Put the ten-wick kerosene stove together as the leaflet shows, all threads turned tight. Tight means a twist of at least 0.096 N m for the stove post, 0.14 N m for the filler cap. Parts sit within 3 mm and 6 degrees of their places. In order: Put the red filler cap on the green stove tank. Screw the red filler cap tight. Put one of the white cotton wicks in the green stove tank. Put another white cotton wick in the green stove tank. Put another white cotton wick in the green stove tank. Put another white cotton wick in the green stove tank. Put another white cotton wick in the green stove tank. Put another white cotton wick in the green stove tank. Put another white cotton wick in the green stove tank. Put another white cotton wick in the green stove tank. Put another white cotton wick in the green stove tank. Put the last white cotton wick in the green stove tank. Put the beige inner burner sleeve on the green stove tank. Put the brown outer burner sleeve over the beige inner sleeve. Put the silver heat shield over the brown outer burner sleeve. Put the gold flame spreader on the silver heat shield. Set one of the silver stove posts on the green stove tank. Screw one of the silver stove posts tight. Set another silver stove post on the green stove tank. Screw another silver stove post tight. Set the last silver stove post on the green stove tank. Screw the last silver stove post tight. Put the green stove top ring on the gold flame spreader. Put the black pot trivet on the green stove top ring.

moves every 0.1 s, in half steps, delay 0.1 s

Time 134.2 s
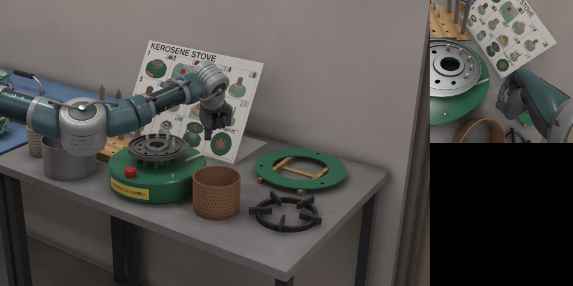C524 R502674650500600500514500599000t517539606i519550607m506544568r490541560l478541554e434636580

B502472500
B501482500
Rt500502499i500498499 B501493500
hold
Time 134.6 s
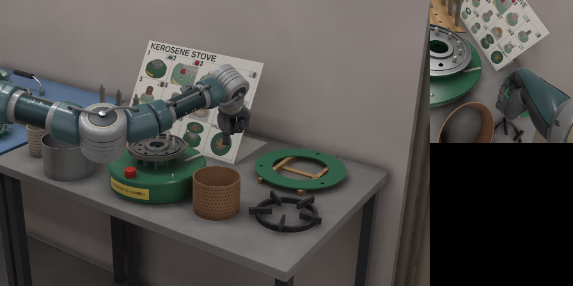C524 R509673646500600500514500599000t517539606i519551607m506544568r490541560l478541554e442636575

hold
hold
hold
hold
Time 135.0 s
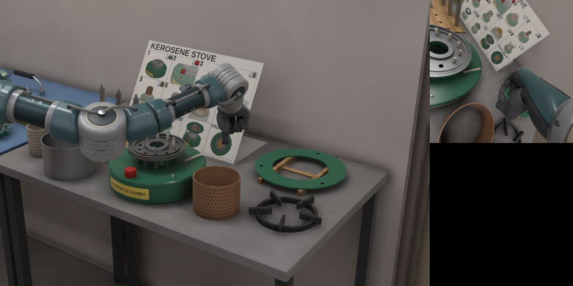C524 R509673646500600500514500599000t517539606i519551607m506544568r490541560l478541554e442636576

hold
R492496506500496500500l501500501
R485494513500488500500t501499500i500502500m500500502r500500502
R475496523500480500500t500494501i499508500m500499503l501498503
R469504531500472500500t500491501i498512500m500498504r500501503l500498503
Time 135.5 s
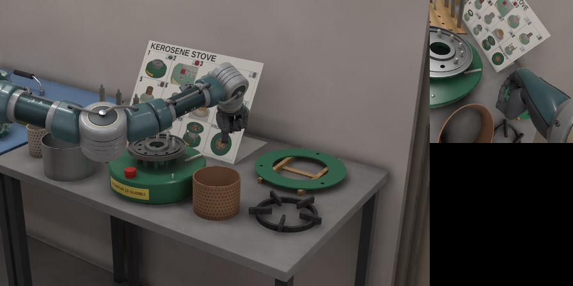C524 R507673648500600500508500600000t518538606i519552607m506544569r490541561l479540555e442636577

R465510537500468500500i499511501m500499504r500500502l500499503
R460512540500466500500t500496500r500500502
R460514540500466500500i500502500
R460516540500466500500m500501501r500499501l500500501
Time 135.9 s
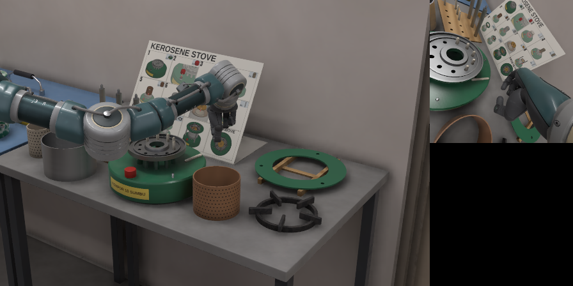C524 R500675656500600500484500599008t517530606i518564608m506542573r490542564l479539559e443639584

R462518541500466500500r500499501
R465520537500466500500
R471522529500474502500r500499501
R479524519500482502500
